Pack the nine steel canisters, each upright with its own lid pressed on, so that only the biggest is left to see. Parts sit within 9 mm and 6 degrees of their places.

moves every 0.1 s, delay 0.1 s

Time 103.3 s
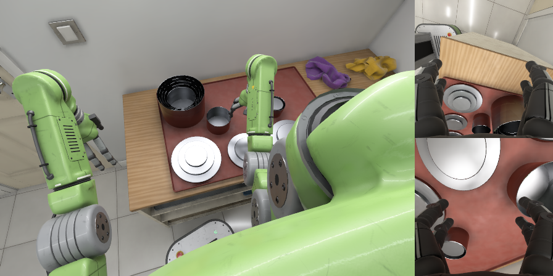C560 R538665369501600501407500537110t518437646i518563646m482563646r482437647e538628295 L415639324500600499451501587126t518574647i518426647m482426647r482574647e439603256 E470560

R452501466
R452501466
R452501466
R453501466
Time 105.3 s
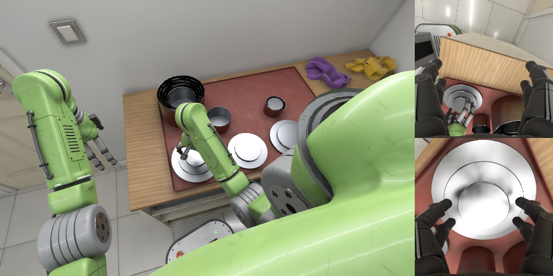C560 R490679335500600499407500537099t518442646i518557646m482558646r482441647e533639276 L415639324500600500451500587126t518574647i518426647m482426647r482574647e440603256 E470560

R501507499t500502500i500494500m500494500r500504500
R501503499t500503500i500494500m500494500r500505500
Rt500504500i500494500m500494500r500505500
Rt500504500i500494500m500494500r500505500
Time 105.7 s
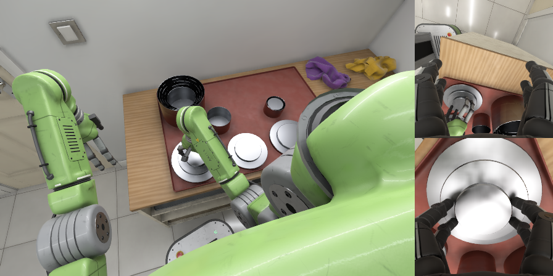C560 R490682336500600499407500538088t518446646i518550646m482550646r482447647e533640276 L415639324500600500451500587126t518574647i518426647m482426647r482574647e440603256 E470560

R500500499t500504500i500499500m500494500r500499500
Rt500501500i500496500m500497500r500503500
Rt500506500i500489500m500490500r500511500
Rt500511501i500482500m500483500r500519500
Rt500513501i500481499m500481499r500520500
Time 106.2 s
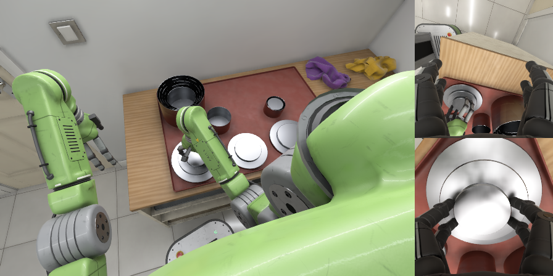C560 R490682336500600499407500537083t518448646i518547646m482547646r482448646e533641276 L415639324500600500451500587126t518574647i518426647m482426647r482574647e440603256 E470560

Rr500520500
Rt500512500
hold
hold
hold
R501500500
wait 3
R500494499
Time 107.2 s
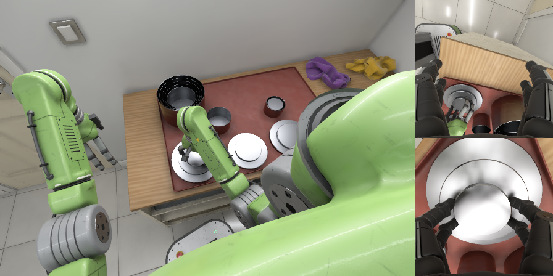C560 R490682336500600499407500537083t519448647i518547646m482547646r482448647e533641276 L415639324500600500451500587126t518574647i518426647m482426647r482574647e440603256 E470560

R501486500
R504474503
R510466506
R521467514501500500500
